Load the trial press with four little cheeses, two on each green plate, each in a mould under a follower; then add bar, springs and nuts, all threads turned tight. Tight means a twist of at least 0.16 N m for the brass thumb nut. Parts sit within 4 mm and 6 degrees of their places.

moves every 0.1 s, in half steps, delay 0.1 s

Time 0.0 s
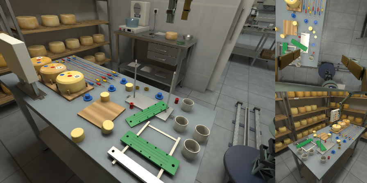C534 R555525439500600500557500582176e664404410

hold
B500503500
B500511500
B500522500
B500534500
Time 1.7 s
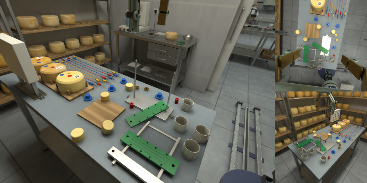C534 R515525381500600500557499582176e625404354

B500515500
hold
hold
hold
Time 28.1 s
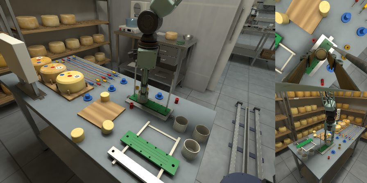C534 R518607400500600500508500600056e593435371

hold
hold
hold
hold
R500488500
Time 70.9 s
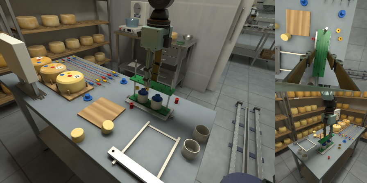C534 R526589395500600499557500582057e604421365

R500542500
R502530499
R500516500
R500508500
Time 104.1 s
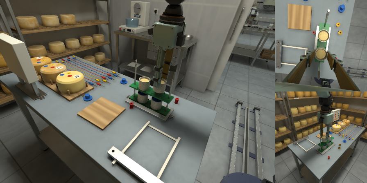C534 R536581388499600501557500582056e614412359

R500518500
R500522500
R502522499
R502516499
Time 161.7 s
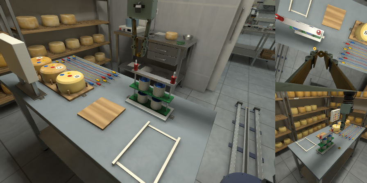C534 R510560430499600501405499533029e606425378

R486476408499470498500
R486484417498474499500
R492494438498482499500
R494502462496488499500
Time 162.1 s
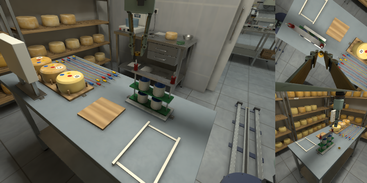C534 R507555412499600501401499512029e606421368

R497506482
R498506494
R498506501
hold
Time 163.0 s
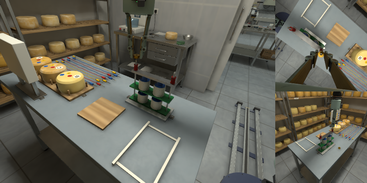C534 R507557408500600500400500508029e605422368

R500508500502500499500
R500512500
R500516500
R500518500
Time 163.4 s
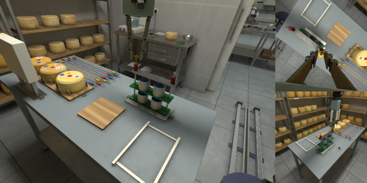C534 R507559408500600500400500508029e605422368

R500518500
R500516500
R500514500
R500510500
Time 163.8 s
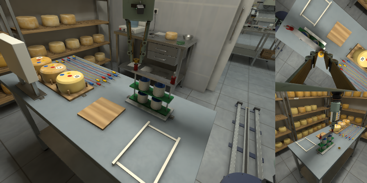C534 R507563409500600500400500508029e603424368

hold
R500504500
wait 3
R500504500501534502500
R500504500501568502500
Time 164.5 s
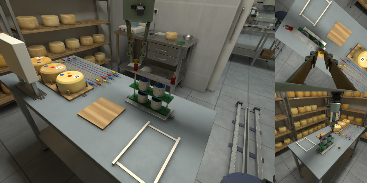C534 R507563409500600500400500508029e603424368

R500504500500582500500
R500504500500584500500
R500502500500584500500
R500502500498586501500
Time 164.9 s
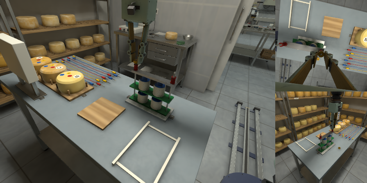C534 R507563408500600501418499558029e603423368

R500502500498584501500
R500502500501584502500
R500502500500584500500
R500502500500584500500
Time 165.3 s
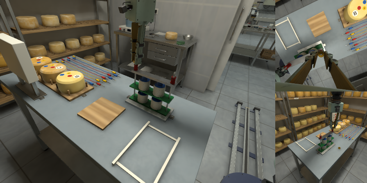C534 R507563408499600501475499597029e603423368

R500502500500584500500
R500502500500584500500
R500502500498582501500
R500502500500582500500
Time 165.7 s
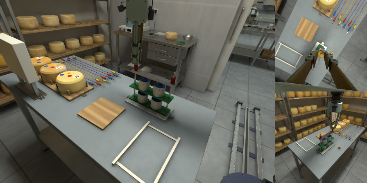C534 R507563408500600501528499596029e603423368

R501502502500584500500
R500502500500584500500
R501502502499584502500
R500502500501584502500
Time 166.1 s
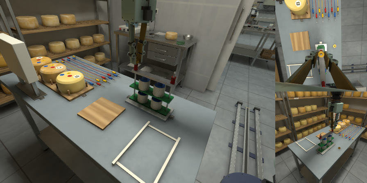C534 R507563408500600501578500563029e603424368

R501502502500582500500
R500502500500582500500
R501502502498584501500
R501500502500584500500
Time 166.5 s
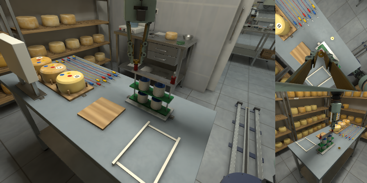C534 R507564408500600501600500507029e603424368

R501500502500584500500
R501500502500584500500
R501500502500584500500
R501500502500584500500
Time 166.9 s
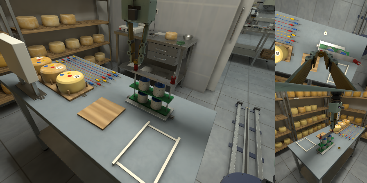C534 R506564408500600500585500448029e603424368

R502500501501582502500
R502500501501582502500
R502500501500584500500
R500500500499584498500
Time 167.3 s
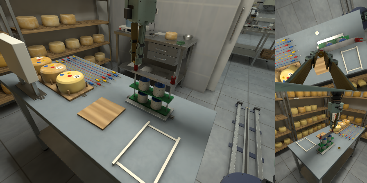C534 R507564408499600500540501409029e604423368

R500500500499582498510
R502500499500556500509
hold
R500498500
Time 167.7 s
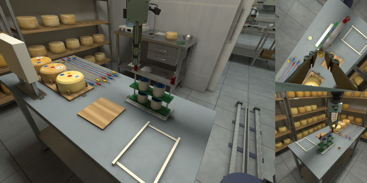C534 R507564409500600500486500401039e603424368

R498500501500500500500
R500504500
R500506500500498500500
R500506500500472500500
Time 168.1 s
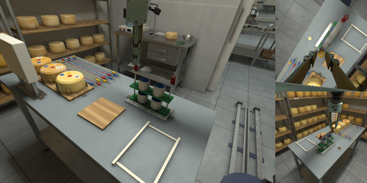C534 R507564408500600500485500401038e603424368

R500504500500440500500
R500500500500420500500
R500500500500416500500
R500500500500416500500
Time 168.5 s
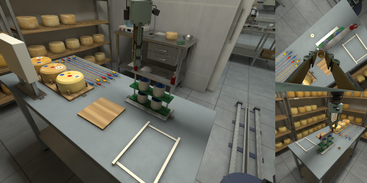C534 R507565408500600500521500402038e603424368

R500500500500416500500
R500500500500418500500
R500500500500418500500
R500500500500416500500
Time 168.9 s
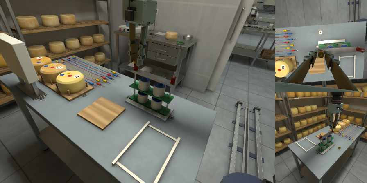C534 R507565408500600500578500438038e603424368

R500500500502418499500
R500500500502418499500
R500500500500416500500
R500500500499418498500
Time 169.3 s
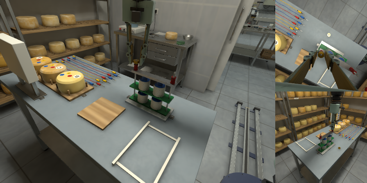C534 R507565408500600501600501494038e603424368

R500500500499418498500
R500500500500418500500
R501500502500416500500
R500500500500416500500
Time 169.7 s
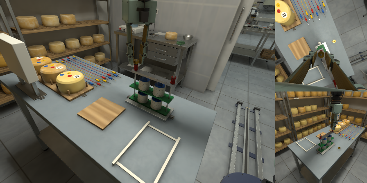C534 R507565409500600500585500552038e603424369

R499500498500418500500
R500498500500418500500
R500498500500418500500
R500502500500416500500
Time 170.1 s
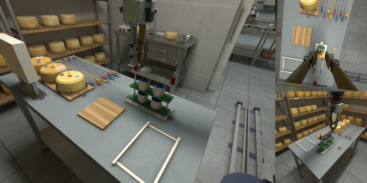C534 R507565408500600500547500588038e603424368

R500502500500416500500
R500500500502418499500
R500500500502418499500
R500498500500416500500
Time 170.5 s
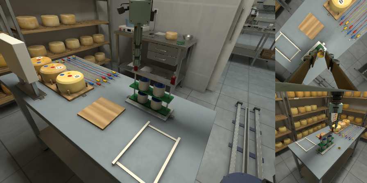C534 R507565409500600501481499598038e603424368

R500500500500416500500
R500500500500418500500
R500500500500418500500
R501500502500416500500
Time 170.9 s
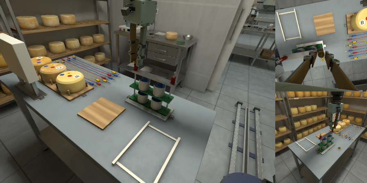C534 R507565408500600500433499574038e603424368

R500500500500416500500
R499500498500418500500
R500500500502418499500
R500500500502416499500
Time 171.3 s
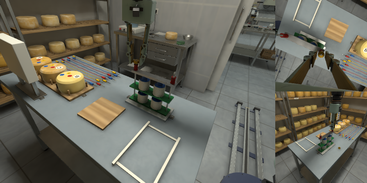C534 R507565408500600500403500523038e603424369

R500500500500416500500
R500500500499418498500
R500500500499418498500
R500500500500418500500
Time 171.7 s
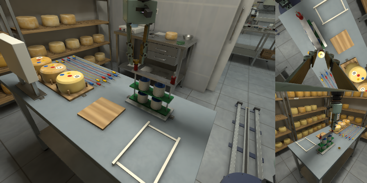C534 R507565409500600500407500463038e603424368

R500500500500422500500
R500500500500450500500
hold
hold
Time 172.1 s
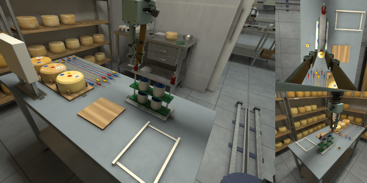C534 R507565408500600500438500422038e603424368

R500500500500502500484
hold
hold
hold
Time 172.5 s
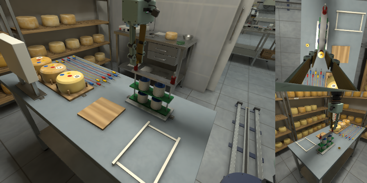C534 R507565408500600500438500421031e603424368

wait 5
R501500502
hold
hold
R501500502500534500500
R501500502500568500500
